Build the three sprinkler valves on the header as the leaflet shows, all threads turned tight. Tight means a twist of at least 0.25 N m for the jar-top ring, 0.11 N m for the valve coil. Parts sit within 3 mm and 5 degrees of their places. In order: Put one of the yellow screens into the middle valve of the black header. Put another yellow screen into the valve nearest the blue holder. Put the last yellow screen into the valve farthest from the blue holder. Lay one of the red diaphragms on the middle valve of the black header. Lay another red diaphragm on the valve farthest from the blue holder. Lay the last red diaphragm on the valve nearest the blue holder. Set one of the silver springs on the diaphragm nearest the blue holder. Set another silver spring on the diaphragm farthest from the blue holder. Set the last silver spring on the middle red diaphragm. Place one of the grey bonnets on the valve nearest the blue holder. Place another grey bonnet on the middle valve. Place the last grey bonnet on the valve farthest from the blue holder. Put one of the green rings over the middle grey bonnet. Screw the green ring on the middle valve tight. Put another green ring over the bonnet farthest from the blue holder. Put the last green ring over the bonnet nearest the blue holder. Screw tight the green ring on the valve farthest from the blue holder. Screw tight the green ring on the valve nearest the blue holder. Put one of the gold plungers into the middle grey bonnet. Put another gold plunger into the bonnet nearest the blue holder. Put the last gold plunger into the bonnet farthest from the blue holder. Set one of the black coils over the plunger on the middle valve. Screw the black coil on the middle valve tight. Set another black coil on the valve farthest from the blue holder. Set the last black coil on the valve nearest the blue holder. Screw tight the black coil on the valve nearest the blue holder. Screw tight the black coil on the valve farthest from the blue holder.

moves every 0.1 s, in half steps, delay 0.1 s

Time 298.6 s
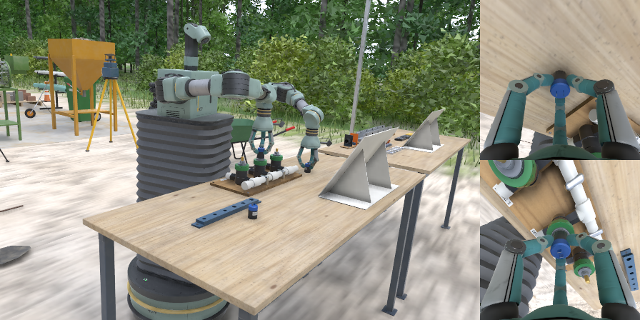C514 R526589649500600500473500404024t500480645i518510646m483511645e493518588 L588614694500600500550500414025t500520646i518490646m481489646e557531754

R497494502500650500500t500517492i476487485m520485487
R497494502500650500500
R498494501500648500500
R498494501498648501500
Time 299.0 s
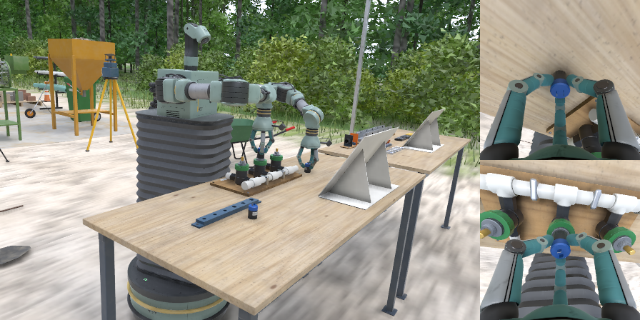C514 R526589649500600501408500461024t500480645i518510646m483511645e493524587 L588614694500600500550500414025t500520646i518490646m481489646e557531754

R498494501498648501500e504546502 Le500506493
R497496502500648500500
R498496501500648500500
R498494501500648500500i476488486m519485488
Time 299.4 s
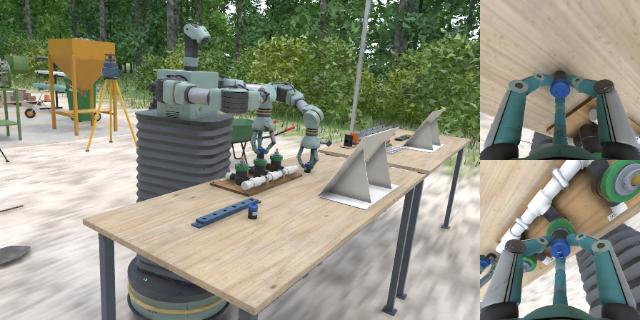C514 R526589649500600500412500547024t500480645i518509646m483511645e493532587 L588614694500600500550500414025t500520646i518490646m481489646e557532754

R498494501500650500500
R498496501500650500500
R498496501500644500500t500513494i482491490m515489491
R498494501500622500500t500504498i494497497m506496497
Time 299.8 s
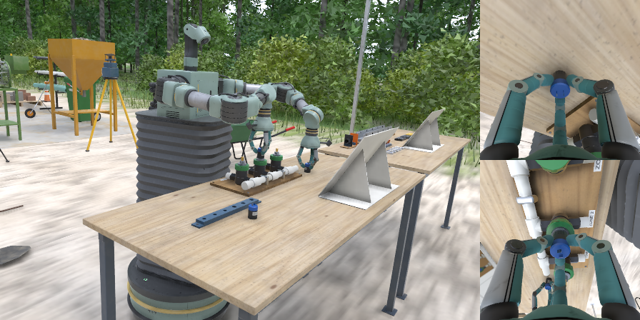C514 R526589649500600500481500598024t500480645i517510646m482510645e493539587 L588614694500600500550500414025t500520646i518490646m481489646e557532754

R498494501500588500500t500499500i501500500m500501500
R498496501500532500500t500498500i502501500m499501500
R498496501500474500500t500497500i502502500m497501500
R497496499500420500500t500497500i502502500m496501500
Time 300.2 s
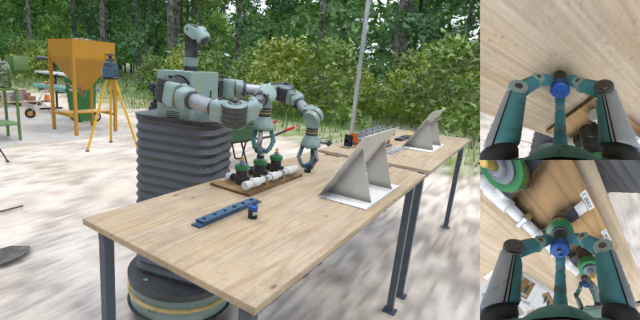C514 R526589649500600500526500597029t500477646i520511646m481512646e494544589 L588614694500600500550500414025t500520646i518490646m481489646e557532754

R497498499500386500500t500495500i505503500m495502500e498472494
R497498499501368502500
R497498502501360502500t500497501m497502501
R498498501500360500500
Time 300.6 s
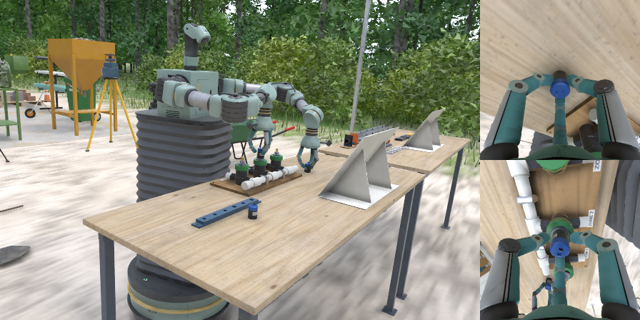C514 R526589649500600500461500592040t500472646i524514646m476514646e494539588 L588614694500600500550500414025t500520646i518490646m481489646e557531754

R498498501502360499500i501501500
R497498499502360499500t500499500
R496498500500360500500m499500500
R496496500500358500500
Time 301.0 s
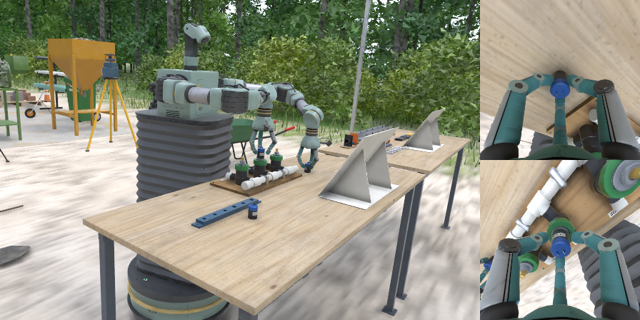C514 R526589649500600500405500532042t500471647i525515646m475515647e494531587 L588614694500600500550500414025t500520646i518490646m481489646e557531754

R496496500500358500500
R497496499500360500500
R497498499500360500500
R496498500500360500500
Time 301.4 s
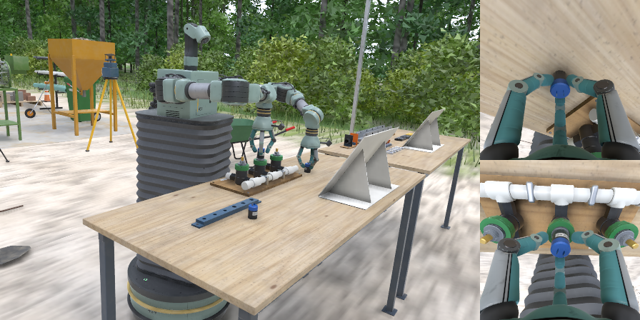C514 R526589649500600500414500450043t500470647i526515646m474514647e494524587 L588614694500600500550500414025t500520646i518490646m481489646e557531754

R496498500500360500500e499476503
R497496499502360499500
R497498499500358500500
R497496499500358500500
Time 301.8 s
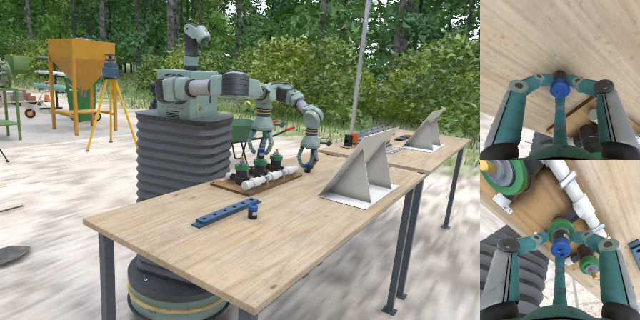C514 R526589649500600500480500402043t500470647i526515646m474514647e493518588 L588614694500600500550500414025t500520646i518490646m481489646e557531754

R497498499500358500500
R497496499500360500500
R497498499500362500500t500504500i497498500m504498500
R497498499500370500500t500505500i492495500m505498500
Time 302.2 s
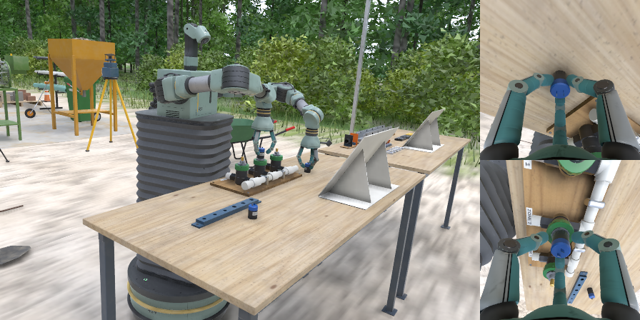C514 R526589649500600500560500420043t500470647i526515646m474514647e493513589 L588614694500600500550500414025t500520646i518490646m481489646e557531754

R497498499500386500500t500505500i495497500m505498500
R497498499500424500500t500505500i496498500m505497500
R497498499500462500500t500505500i497498500m504497500
R497498499500488500500t500507497i491495496m509495496
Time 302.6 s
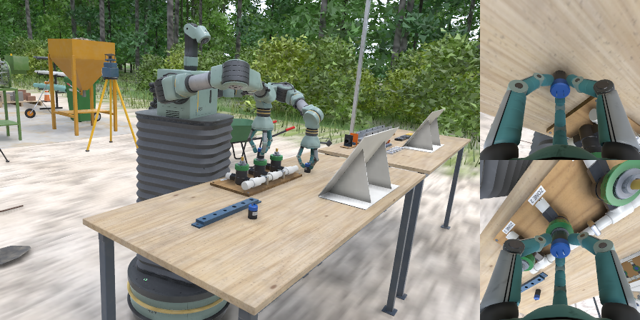C514 R526589649500600500595500470030t500477647i520511646m480512647e493509590 L588614694500600500550500414025t500520646i518490646m481489646e557531754

Rt500513494i482490491m517490491
Ri482490490m517490490
R497496499500506500500
R497494499500536500500
